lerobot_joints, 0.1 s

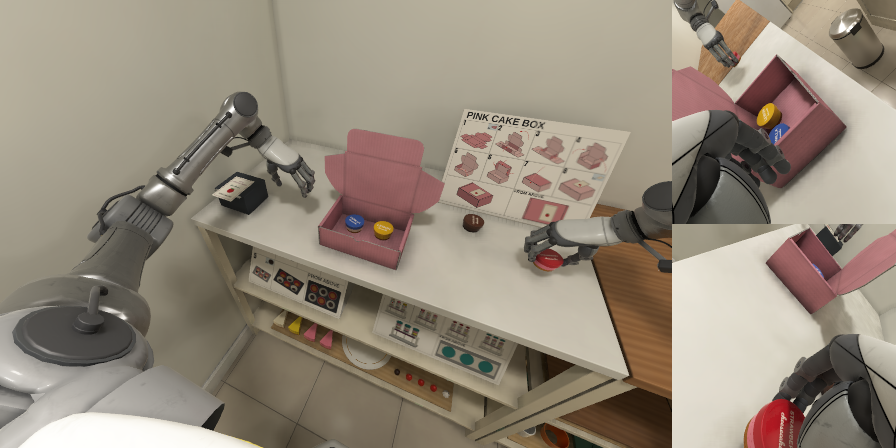R joints 68 59 -68 81 116 -56 -70, 721 -269 924, 21 0 -98, -1 100 0, 50, tips 13 17 134, 25 82 136, 6 84 135, -11 77 132. L joints 37 57 -9 89 94 -93 -68, 650 415 982, 21 1 -98, -1 100 0, 76, tips 11 -5 134, 25 -97 136, 7 -97 136, -11 -98 131. Torso joints 727. Base. Head 25 43. Camera 131 35 1431, 66 30 -69, 42 -91 0
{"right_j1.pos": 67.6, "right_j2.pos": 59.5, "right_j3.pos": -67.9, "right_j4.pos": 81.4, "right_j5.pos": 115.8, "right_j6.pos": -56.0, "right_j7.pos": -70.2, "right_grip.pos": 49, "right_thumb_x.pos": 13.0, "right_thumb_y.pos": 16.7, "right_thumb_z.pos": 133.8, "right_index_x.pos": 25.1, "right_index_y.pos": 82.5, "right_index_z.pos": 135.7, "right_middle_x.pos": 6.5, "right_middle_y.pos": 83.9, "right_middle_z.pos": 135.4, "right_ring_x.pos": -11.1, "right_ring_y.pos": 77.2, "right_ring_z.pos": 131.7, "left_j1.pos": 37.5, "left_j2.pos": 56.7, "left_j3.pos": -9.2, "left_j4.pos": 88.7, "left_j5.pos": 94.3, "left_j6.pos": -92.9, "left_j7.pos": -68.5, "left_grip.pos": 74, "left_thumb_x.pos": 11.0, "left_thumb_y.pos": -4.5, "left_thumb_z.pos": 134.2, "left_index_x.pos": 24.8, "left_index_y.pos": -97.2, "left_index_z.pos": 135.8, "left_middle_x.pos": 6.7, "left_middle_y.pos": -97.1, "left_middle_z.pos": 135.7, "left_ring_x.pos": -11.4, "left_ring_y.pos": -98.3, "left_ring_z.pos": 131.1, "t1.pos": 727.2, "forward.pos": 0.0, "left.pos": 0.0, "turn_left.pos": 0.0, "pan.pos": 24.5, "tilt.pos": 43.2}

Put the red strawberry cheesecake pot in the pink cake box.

{"right_j1.pos": 67.7, "right_j2.pos": 59.5, "right_j3.pos": -67.7, "right_j4.pos": 81.4, "right_j5.pos": 115.8, "right_j6.pos": -56.2, "right_j7.pos": -70.0, "right_grip.pos": 34, "right_thumb_x.pos": 14.0, "right_thumb_y.pos": 31.4, "right_thumb_z.pos": 131.9, "right_index_x.pos": 24.1, "right_index_y.pos": 73.1, "right_index_z.pos": 134.5, "right_middle_x.pos": 6.5, "right_middle_y.pos": 78.7, "right_middle_z.pos": 134.3, "right_ring_x.pos": -11.1, "right_ring_y.pos": 77.2, "right_ring_z.pos": 131.7, "left_j1.pos": 37.5, "left_j2.pos": 56.7, "left_j3.pos": -9.2, "left_j4.pos": 88.7, "left_j5.pos": 94.3, "left_j6.pos": -92.9, "left_j7.pos": -68.5, "left_grip.pos": 74, "left_thumb_x.pos": 10.7, "left_thumb_y.pos": -4.1, "left_thumb_z.pos": 134.1, "left_index_x.pos": 24.8, "left_index_y.pos": -97.4, "left_index_z.pos": 135.8, "left_middle_x.pos": 6.6, "left_middle_y.pos": -97.3, "left_middle_z.pos": 135.7, "left_ring_x.pos": -11.3, "left_ring_y.pos": -98.5, "left_ring_z.pos": 131.1, "t1.pos": 727.2, "forward.pos": 0.0, "left.pos": -0.1, "turn_left.pos": 0.0, "pan.pos": 24.4, "tilt.pos": 43.2}
